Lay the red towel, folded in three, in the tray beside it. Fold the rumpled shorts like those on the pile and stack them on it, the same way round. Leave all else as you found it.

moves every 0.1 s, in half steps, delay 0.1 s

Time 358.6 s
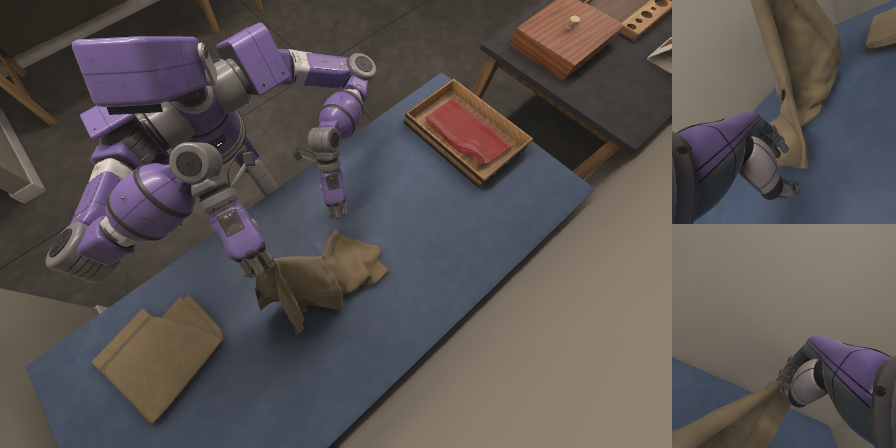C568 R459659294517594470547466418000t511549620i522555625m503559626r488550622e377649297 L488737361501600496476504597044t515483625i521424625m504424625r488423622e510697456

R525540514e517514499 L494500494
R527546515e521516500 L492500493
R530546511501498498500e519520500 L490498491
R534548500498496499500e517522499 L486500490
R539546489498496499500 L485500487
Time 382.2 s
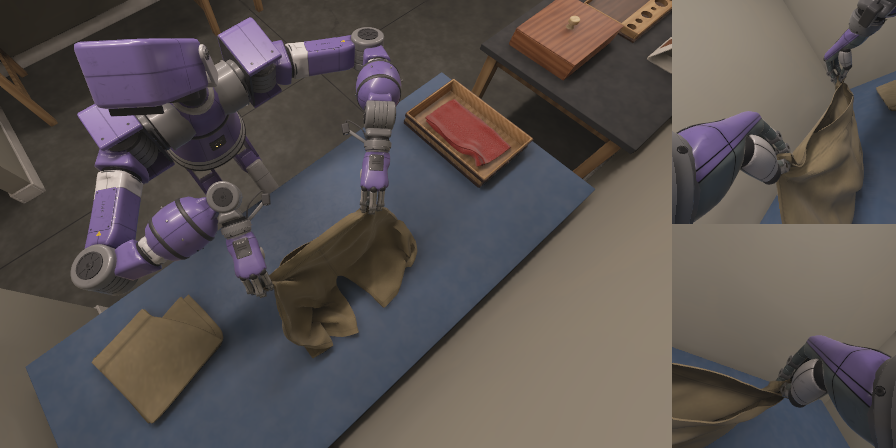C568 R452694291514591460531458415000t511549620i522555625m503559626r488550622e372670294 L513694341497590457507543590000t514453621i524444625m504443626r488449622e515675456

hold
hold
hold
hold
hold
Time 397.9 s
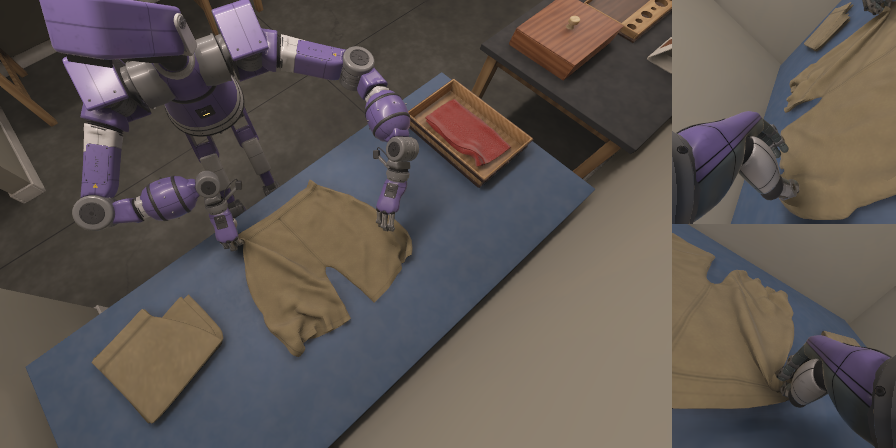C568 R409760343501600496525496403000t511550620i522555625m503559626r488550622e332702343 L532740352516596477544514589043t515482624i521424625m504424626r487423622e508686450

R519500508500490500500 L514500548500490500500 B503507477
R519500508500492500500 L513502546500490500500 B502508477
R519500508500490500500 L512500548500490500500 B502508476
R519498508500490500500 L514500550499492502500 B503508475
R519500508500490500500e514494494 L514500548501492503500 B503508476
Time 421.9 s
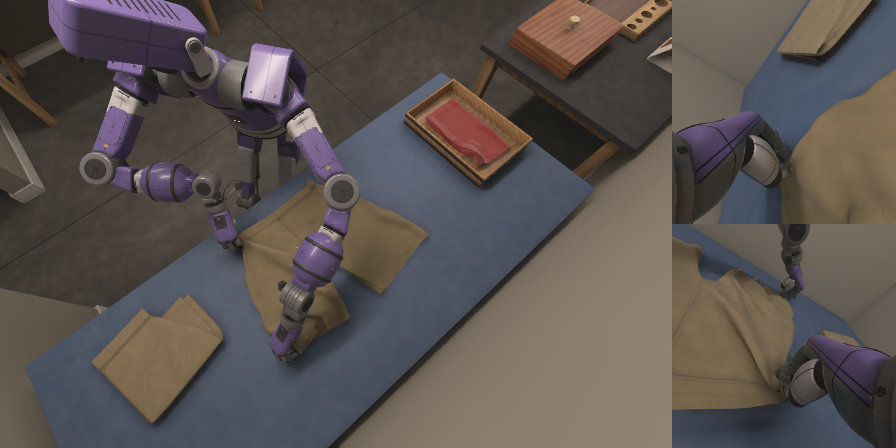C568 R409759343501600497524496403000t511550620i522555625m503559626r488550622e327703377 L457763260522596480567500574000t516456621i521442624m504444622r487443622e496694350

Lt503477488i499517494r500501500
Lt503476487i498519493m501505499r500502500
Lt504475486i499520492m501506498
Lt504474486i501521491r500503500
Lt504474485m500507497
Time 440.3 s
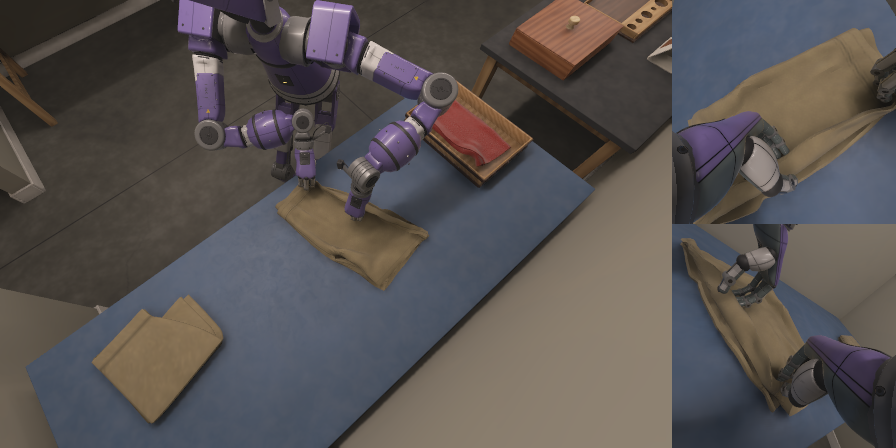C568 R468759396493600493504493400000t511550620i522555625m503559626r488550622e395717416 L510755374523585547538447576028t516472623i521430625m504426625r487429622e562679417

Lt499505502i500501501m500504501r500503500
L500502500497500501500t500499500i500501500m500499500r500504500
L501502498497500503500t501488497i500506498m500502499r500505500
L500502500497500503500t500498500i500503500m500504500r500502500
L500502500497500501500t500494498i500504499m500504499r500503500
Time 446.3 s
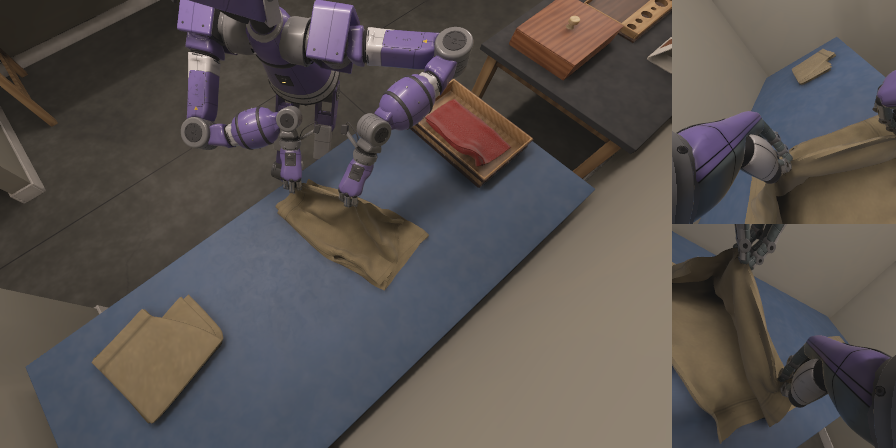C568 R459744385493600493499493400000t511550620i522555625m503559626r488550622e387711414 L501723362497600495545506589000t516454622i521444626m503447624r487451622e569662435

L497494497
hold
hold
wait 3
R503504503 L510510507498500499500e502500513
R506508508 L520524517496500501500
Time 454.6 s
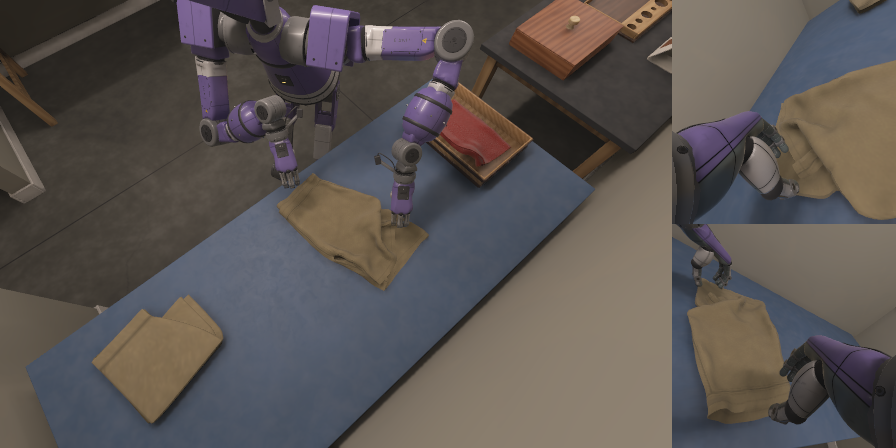C568 R456737390501600496525496403044t515517624i521576625m504576625r487577622e390732432 L539753360504600498506502600043t515482624i521424625m504424625r487423622e569659436

L490544497
L498536499
L500526500
L500516500
L500508500
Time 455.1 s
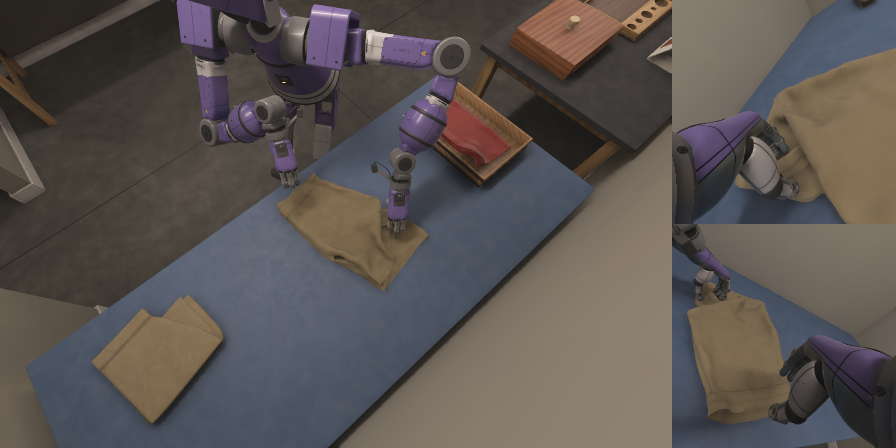C568 R456737390501600496525496403044t515517624i521576625m504576625r487577622e390732432 L537761359503600497505503600043t515482624i521424625m504424625r487423622e569665433

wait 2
Lt500498500r500502500
Li500502500m500502500
Lt500497500i500503500m500503500r500503500
Lt500494499m500502499r500505500
Lt501483497i500509499m500504499r500505500
Lt502476493i500513497m500507498r500504500
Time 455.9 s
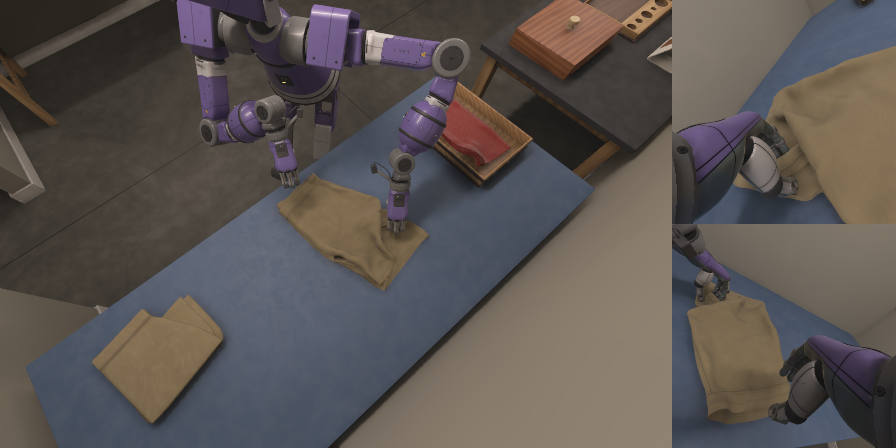C568 R456737390501600496525496403044t515517624i521576625m504576625r487577622e390732432 L538762359503600497504503600031t515474623i521429625m504427625r487429622e569665433

Lt502479494i500513497m500507499r500503500
Lt501491498i500506499m500505500r500505500
Lt500502502i500501501r500505500
Lt499506503i500499501r500505500
Lt499506503m500501501r500504500
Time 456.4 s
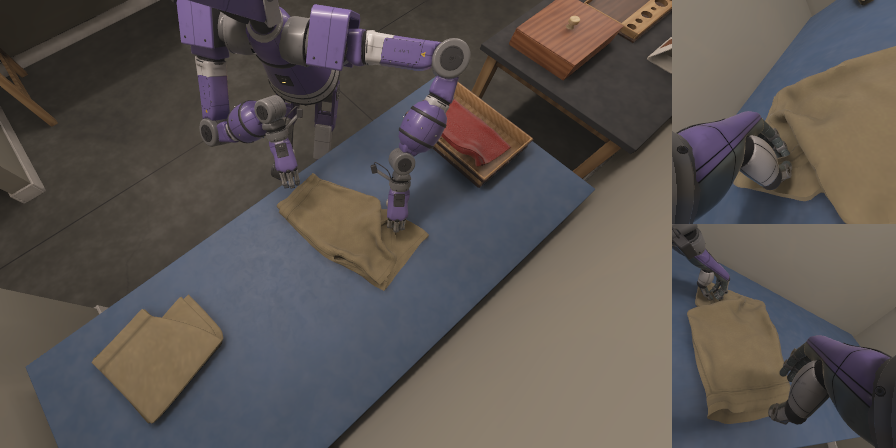C568 R456737390501600496525496403044t515517624i521576625m504576625r487577622e390732432 L538762359503600497504503600007t516459621i521439624m504434624r487436622e569665433

Lt499506502i500498500r500501500
Lt499510503i500497502r500498500
hold
Lt500504501i500499501m500502500r500500499
Lt500496499i500502499m500501500r500505500
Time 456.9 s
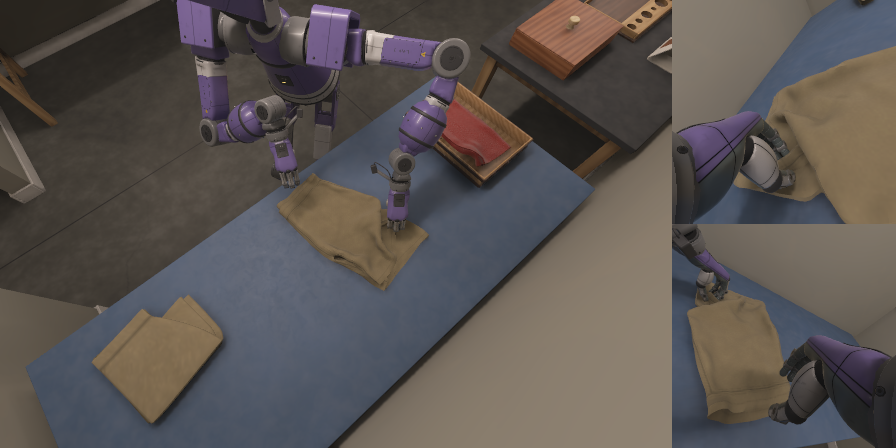C568 R456737390501600496525496403044t515517624i521576625m504576625r487577622e390732432 L538762359503600497504503600019t515470624i521436626m504436625r487436622e569665433

Lt501487497i500507498m500503499
Lt500498500i500503500m500503500r500502500
Lt501493498i500505499m500503499r500502500
Lt502483493i499511496m500506498r500503500
Lt503473487i499516493m500509496
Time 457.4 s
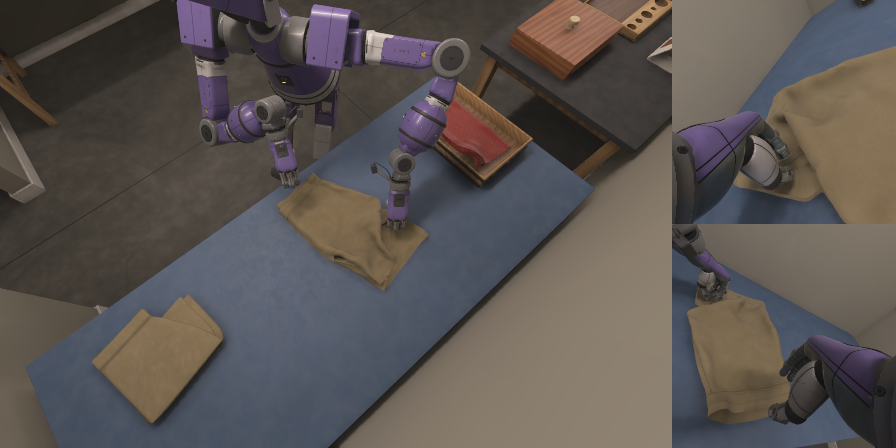C568 R456737390501600496525496403044t515517624i521576625m504576625r487577622e390732432 L538762359503600497504503600005t516460622i521442624m504439624r487441622e569665433

Lt503477488i499514494r500502500
Lt504477487i500516493m501506498r500502500
Lt504475486i500518492m501506498
Lt504475486i499519492r500502500
Lt503475486m500506498
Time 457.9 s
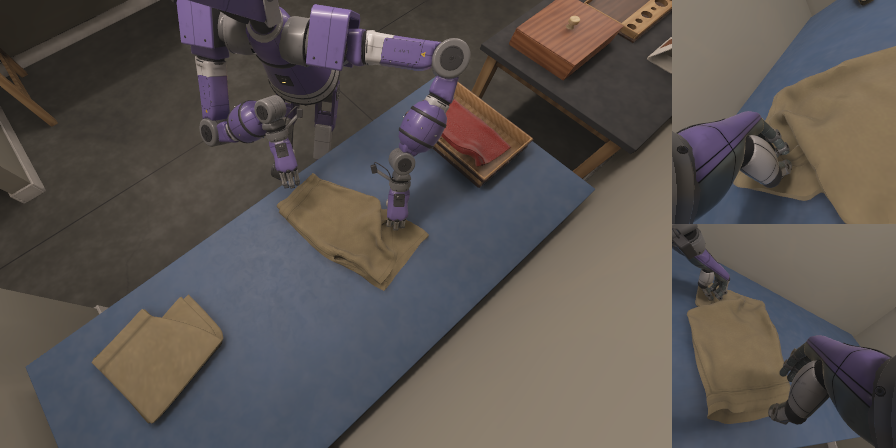C568 R456737390501600496525496403044t515517624i521576625m504576625r487577622e390732432 L538762359503600497504503600000t517455620i523443624m505445623r487444622e569665433

Lt503474486i498520492m500506498r500502500
Li502521491m500506498
Lr500502500
Lt504473485i500522491m501508497
Li499522490
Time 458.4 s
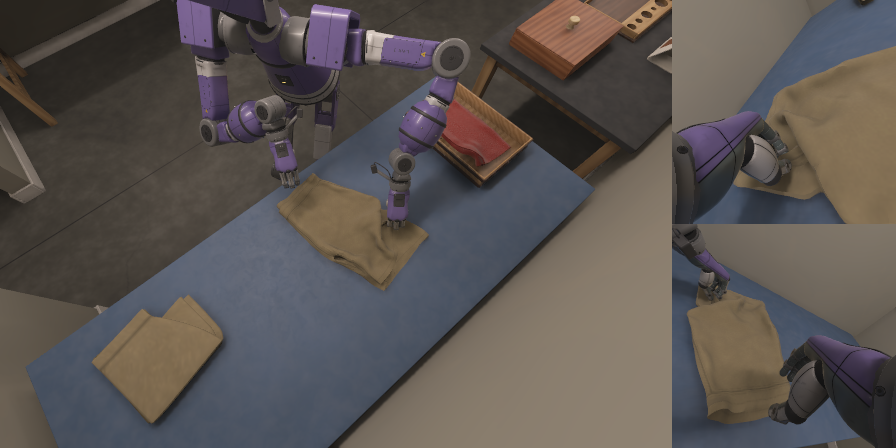C568 R456737390501600496525496403044t515517624i521576625m504576625r487577622e390732432 L538762359503600497504503600000t516454621i521443625m504446623r487447622e569665433

Li500523490r500501500
Lt505472484m500508496r500502500
hold
hold
Li501524489
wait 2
L504490499498504499500
L509476497499508497500
L516468495501508498500
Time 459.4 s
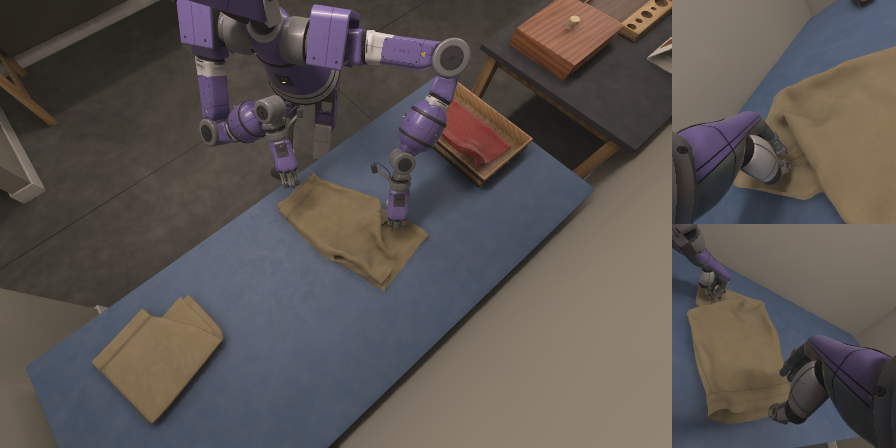C568 R456737390501600497525496403044t515517624i521576625m504576625r487577622e390732432 L538761359503600496506504600000t515454621i519442625m504446624r487449622e569665433

L519466493501510498500
L524470491499514496500
L527476487499516496500
L530480484499518496500e497480501
L533482483499518496500
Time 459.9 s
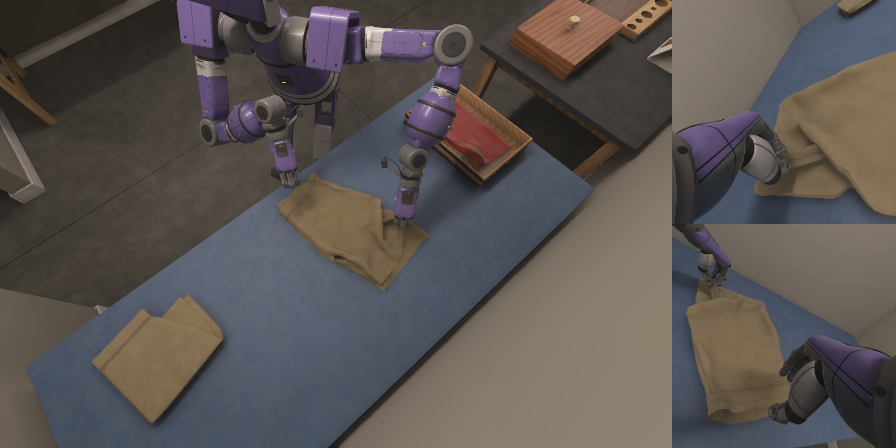C568 R456737390501600496525496403044t515517624i521576625m504576625r487577622e390732432 L544752356506600495519503598000t515454621i519443625m504446624r487449622e569657435

L533486481499518496500
L535492482499516496500
L535496490499512497500
L523502493499510497500e468452442
L512506489499510497500e464462434
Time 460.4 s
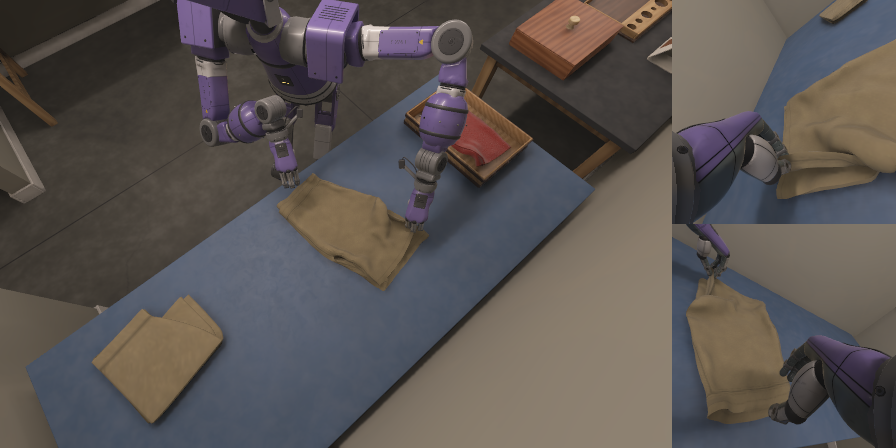C568 R457737390501600496525496403044t515517624i521576625m504576625r487577622e390732432 L554750352509599493533503594000t515454621i519443625m504446624r487449622e563646425

L509510490499508497500e470480447
L511510493500508500500e478492462
L516514495501514498500e482502463
L523522493499520496500e485514462
L521530494499516497500e494526473
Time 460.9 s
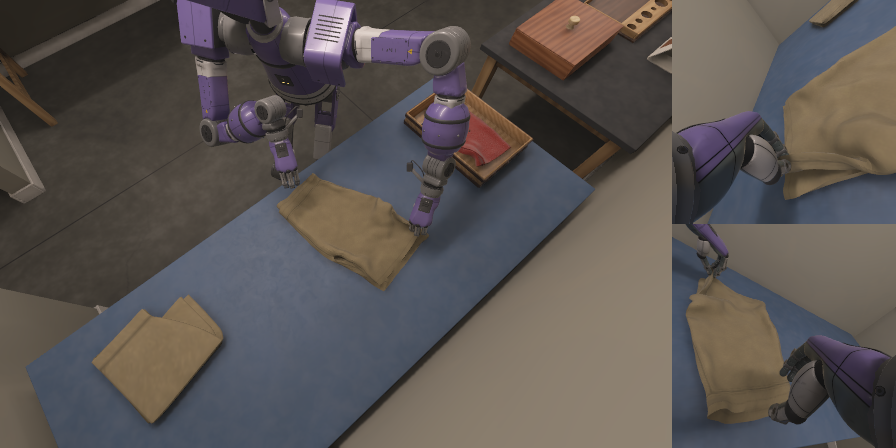C568 R456737390501600496525496403044t515517624i521576625m504576625r487577622e390732432 L556752350510599492542503591000t515454621i519443625m504446624r487449622e557644415

L515532498500510500500
L511524499
L506520500500504500500
L502512501
L502506501
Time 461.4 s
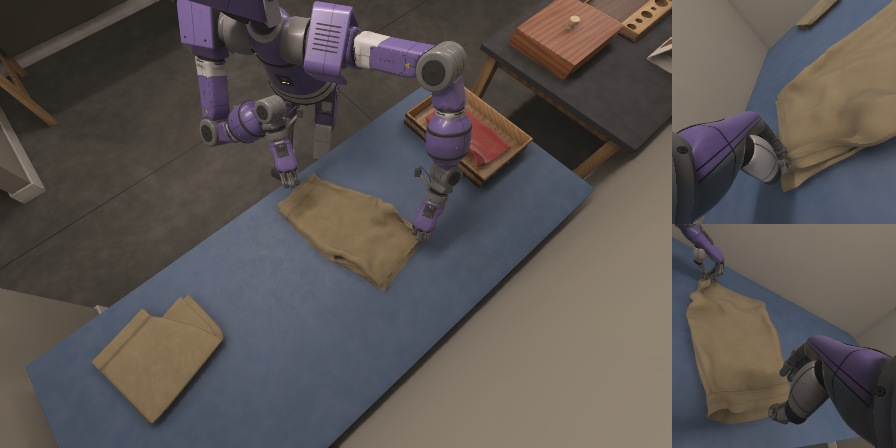C568 R456737390501600496525496403044t515517624i521576625m504576625r487577622e390732432 L560759349510599490550503587000t515454621i519443625m504446624r487449622e556650410

hold
hold
L506496500
L513494498
L515494498
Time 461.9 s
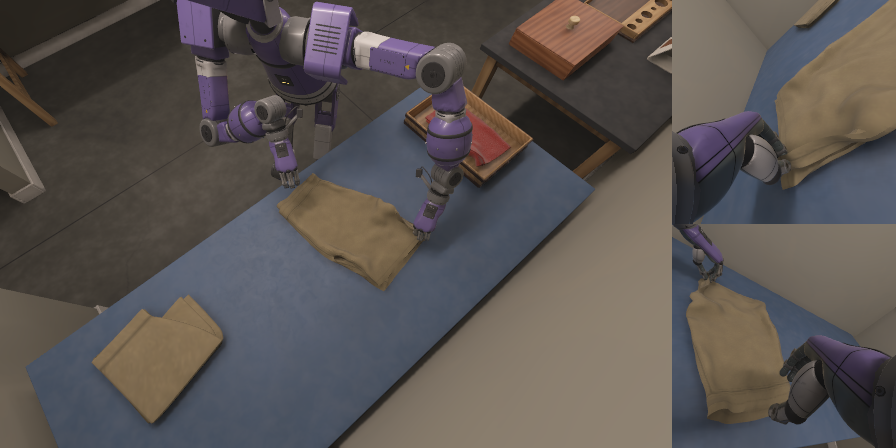C568 R456737390501600496525496403044t515517624i521576625m504576625r487577622e390732432 L561759348510599490550503586000t515454621i519443625m504446624r487449622e556651410

L515496498
L511504499
L504510501
L503510503t503480490i501518493m500506498r500498500
L503506503t501497499i502507498m500499500r500494500
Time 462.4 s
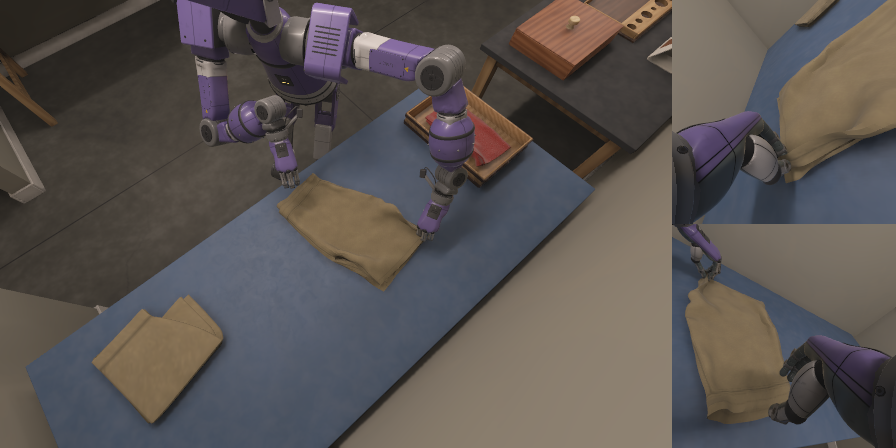C568 R456737390501600497525496403044t515517624i521576625m504576625r487577622e390732432 L564760348510599490550503586000t515454621i519443625m504446624r487449622e556652409

L505504504t500510503i501499500m500495501r500492500
L505504506t499510503
L504502508t499516503i499494500m500492501r500493500
L505500506t499506501i500497500m500498501r500498500
L505500506t500507500i500494500m500494500r500494500
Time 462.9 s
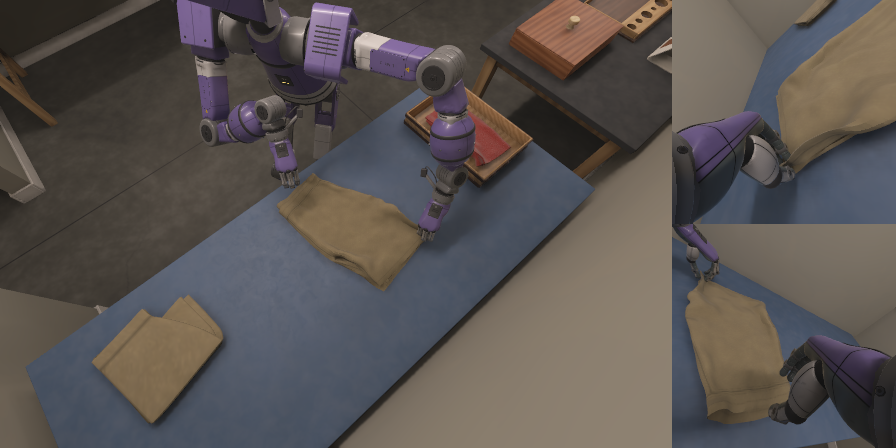C568 R456737390501600496525496403044t515517624i521576625m504576625r487577622e390732432 L565761350510599490550503586015t515469625i521439625m504438626r487439622e557652410

L505502506t500500499i500499500m500499500r500498500
L505500506t500505500i500494500m500494500r500493500
L506500506t500501500i500498500m500499500r500498500
L506500506t500507500i500494500m500494500r500494500
L508502509t500502500i500499500m500499500r500499500
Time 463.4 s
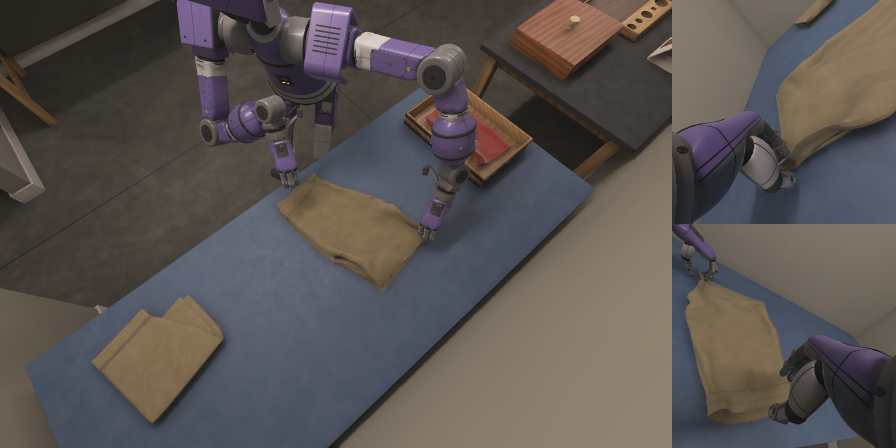C568 R456737390501600496525496403044t515517624i521576625m504576625r487577622e390732432 L566761351510599490550503586023t515472625i521434625m504434626r487433622e557652411

L510502514t500506500i500494500m500494500r500494500
L514502517t500501500i500499500m500499500r500499500
L514500517t500506500i500494500m500494500r500494500
L517500518t500507500i500493500m500493500r500493500
L517500518i500494500
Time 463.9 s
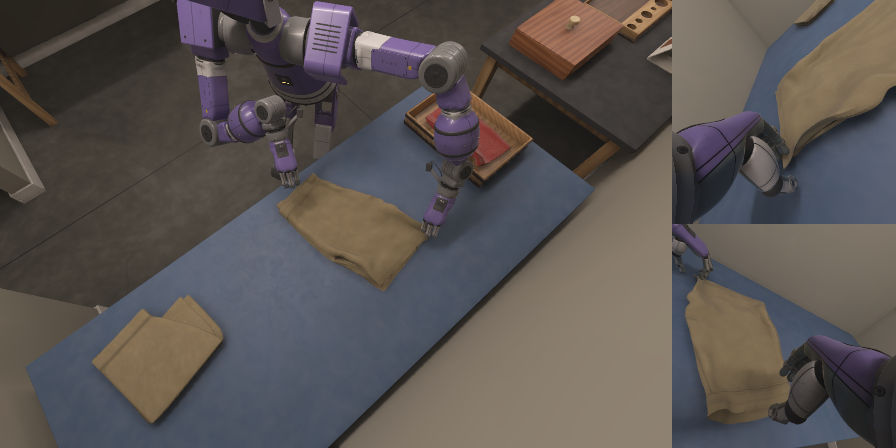C568 R456737390501600496525496403044t515517624i521576625m504576625r487577622e390732432 L570761356510599490550503586039t515480625i521426626m504426626r487425622e559652413

L516500517
L512500514
L509498511t500501500i500499500
L503484509t500501500m500499500r500499500
L499466510t500502500i500499500
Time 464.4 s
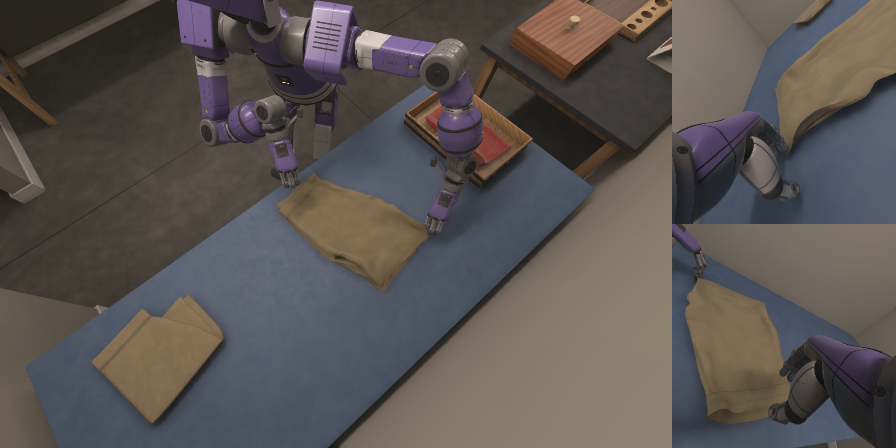C568 R457737390501600497525496403044t515517624i521576625m504576625r487577622e390732432 L573760359510599490550504586046t515484625i521422626m504422626r487422622e559651414

L495450511i500498500m500498500r500498500e481450494
L490442512t500502500e475442494
L483446514501494503500t500503500i500497500m500498500r500498500e475442501
L478452516503488505500i500498500
L471454518503486505500t500503500i500497500m500497500r500497500
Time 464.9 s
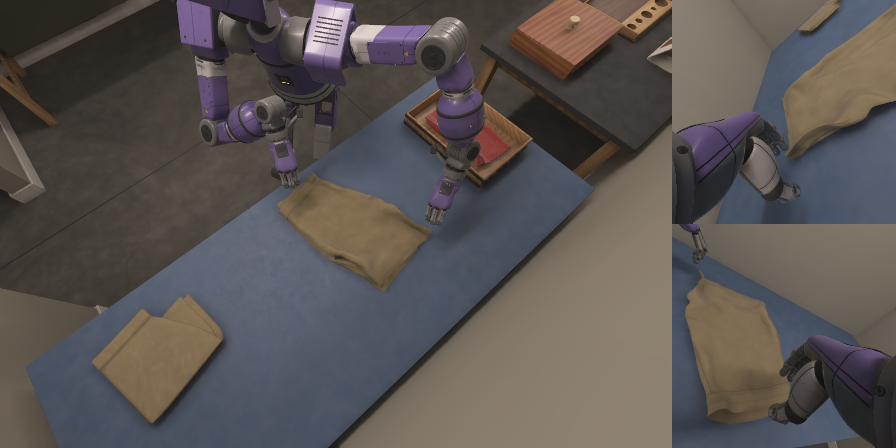C568 R456737390501600497525496403044t515517624i521576625m504576625r487577622e390732432 L570746363509599491546504589053t515487625i521419626m504420626r487419622e553636414

L467458519503486505500
L472466516505486506500t500503500i500497500m500497500r500496500
L480478511505486506500
L488490505501490504500
hold
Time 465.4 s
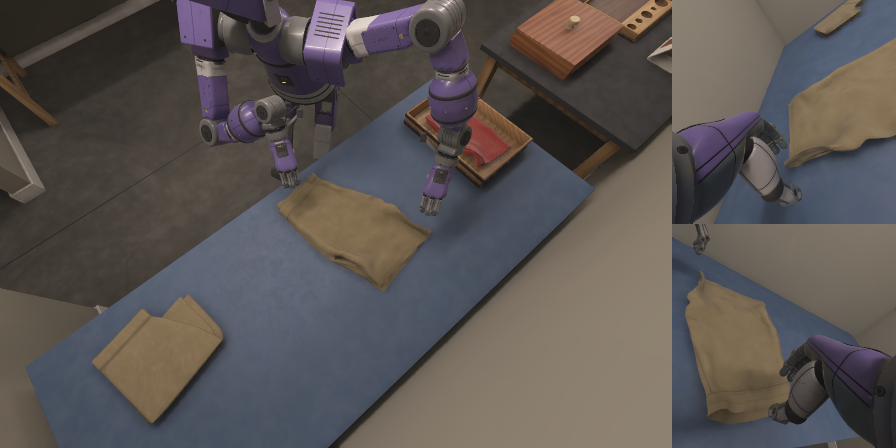C568 R456737390501600497525496403044t515517624i521576625m504576625r487577622e390732433 L563738367506600494535503594059t514490625i521416626m504416626r487415622e549627417

hold
hold
hold
Le516504524
Le534512552
Le540518560
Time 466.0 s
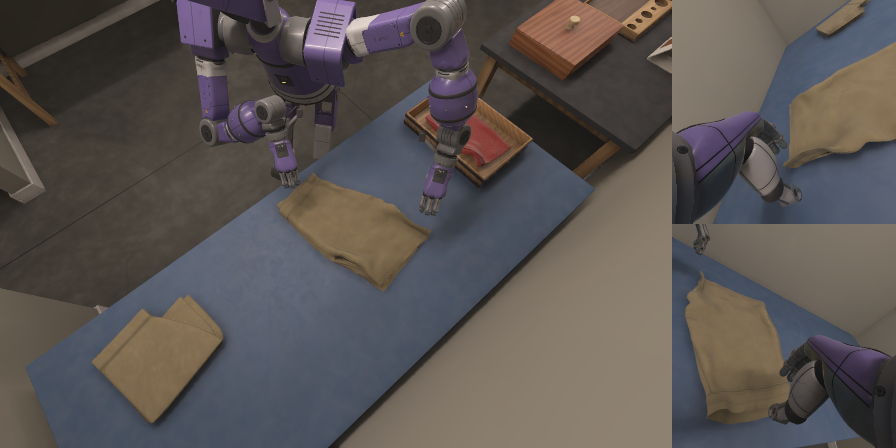C568 R456737390501600497525496403044t515517624i521576625m504576625r487577622e390732432 L563738367505600494535504594059t514490625i521416626m504416626r487415622e553628423

Le535520555
Le528520546
Le522520538
Le519518533
Le516518528
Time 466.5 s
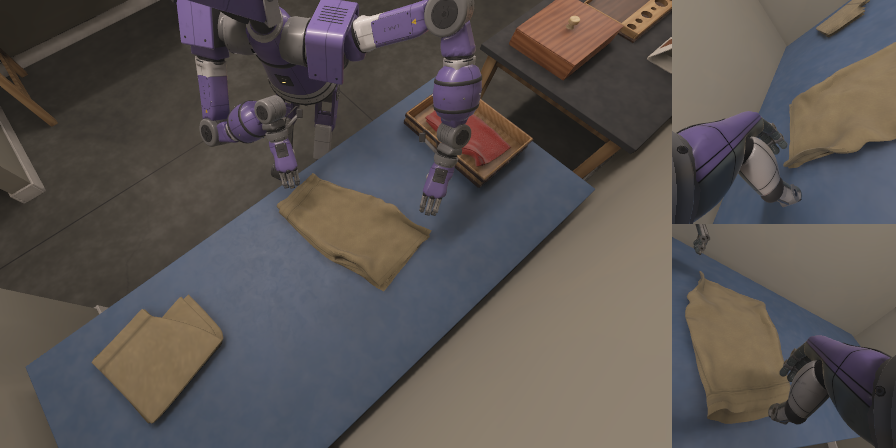C568 R456737390501600497525496403044t515517624i521576625m504576625r487577622e390732432 L563738367505600494535504594059t514490625i521416626m504416626r487415622e561633435

Le513518525
Le512516523
Le511516520
Le511516520
Le509516518
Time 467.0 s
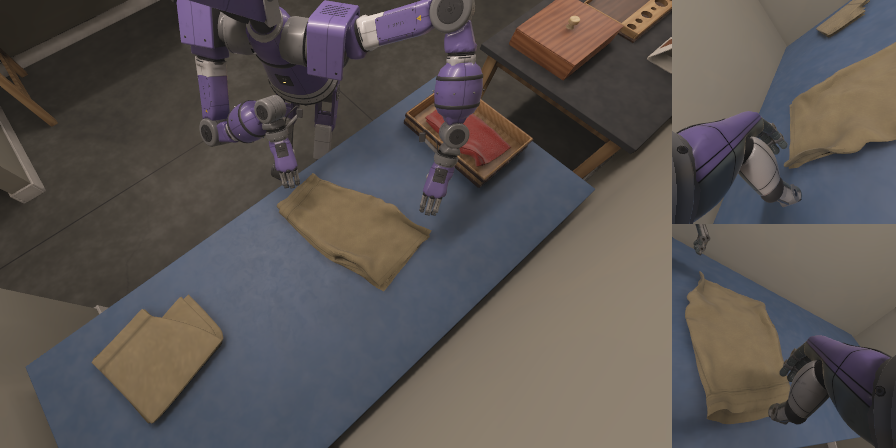C568 R456737390501600496525496403044t515517624i521576625m504576625r487577622e390732432 L563738367505600494535504594059t514490625i521416626m504416626r487415622e563637441

Le507514517
Le508516515
Le509516518
Le508516515
Le507520517
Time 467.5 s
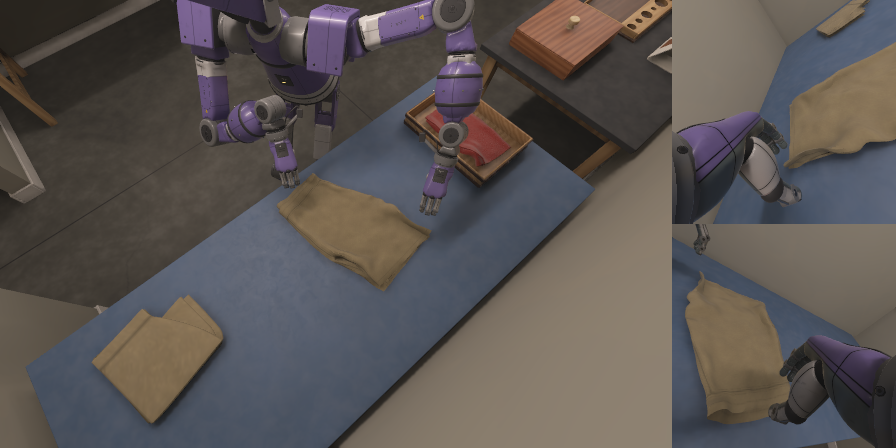C568 R456737390501600496525496403044t515517624i521576625m504576625r487577622e390732433 L563738367505600494535504594059t514490625i521416626m504416626r487415622e566642446

Le509522519
Le509522519
hold
hold
hold
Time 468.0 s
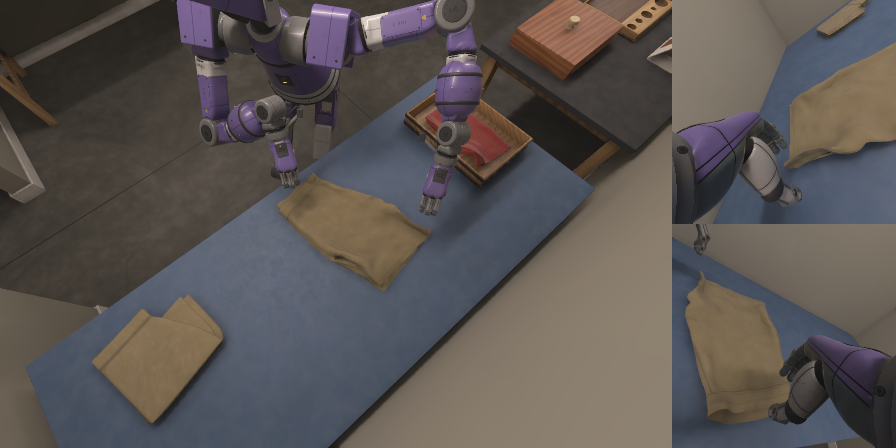C568 R456737390501600497525496403044t515517624i521576625m504576625r487577622e390732433 L563738367505600494535504594059t514490625i521416626m504416626r487415622e568646450

hold
B501499502
B502498508
L500500500 B503495517
B505493527
B507490536
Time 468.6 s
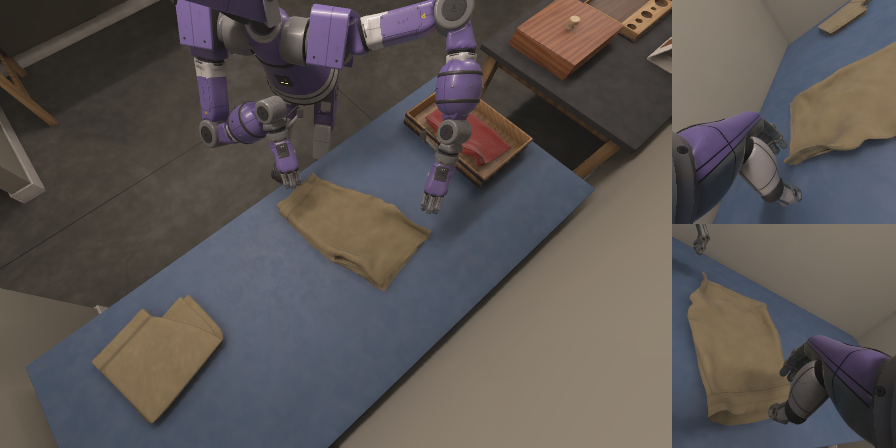C568 R458737390501600497528496404044t515517624i521576625m504576625r487577622e390732429 L566738370505600494531504595059t514490625i521416626m504416626r487415622e567646455

B508488543
B510486551
B512485559
B513483565
B514481570
